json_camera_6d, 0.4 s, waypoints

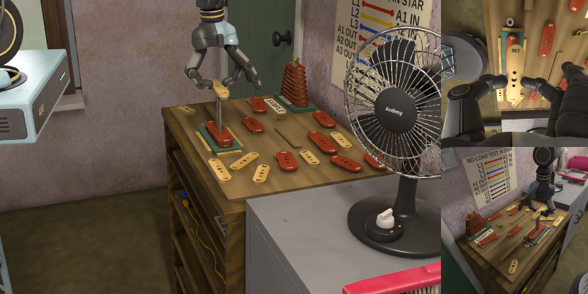R -6 -161 1457, 8 89 44, 95 -19 23, 23, tips 0 -25 158, 30 100 173, 0 21 160, -30 100 174. Camera 642, -1 -91 -42
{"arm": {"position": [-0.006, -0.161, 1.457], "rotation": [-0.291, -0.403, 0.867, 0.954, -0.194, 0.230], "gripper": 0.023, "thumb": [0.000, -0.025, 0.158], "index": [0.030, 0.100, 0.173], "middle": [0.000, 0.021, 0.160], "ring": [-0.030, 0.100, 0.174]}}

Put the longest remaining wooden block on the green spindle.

{"arm": {"position": [-0.006, -0.152, 1.462], "rotation": [-0.299, -0.403, 0.865, 0.952, -0.181, 0.245], "gripper": 0.008, "thumb": [0.000, -0.023, 0.157], "index": [0.030, 0.100, 0.173], "middle": [0.000, 0.017, 0.158], "ring": [-0.030, 0.100, 0.174]}}
